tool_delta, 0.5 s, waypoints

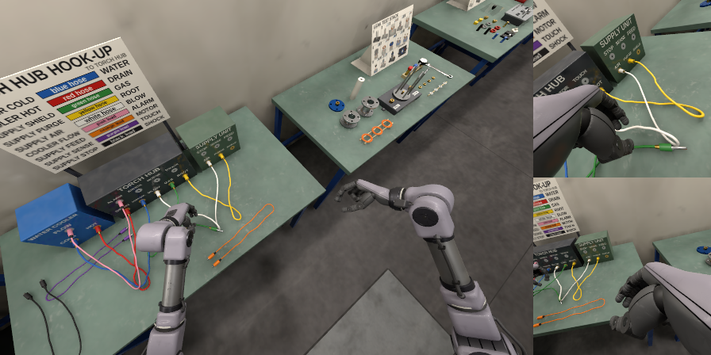R 242 595 198, -63 72 -28, -27 14 95, 23, tips 15 28 124, 22 66 125, 5 66 125, -11 40 66, -27 38 59. L -281 742 183, 15 99 -4, 21 -7 -98, 23, tips 15 -28 124, 22 -66 126, 5 -66 125, -11 -40 66, -27 -38 59. Base. Head 0 64. Camera 873, 0 90 44, 100 0 0

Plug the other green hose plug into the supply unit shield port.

R500500500500500500501t500499500i501500500m500500500r500500500l500500500 L509523562504499548499t499499500i500500500m500500500r500500500l500500500 E500500
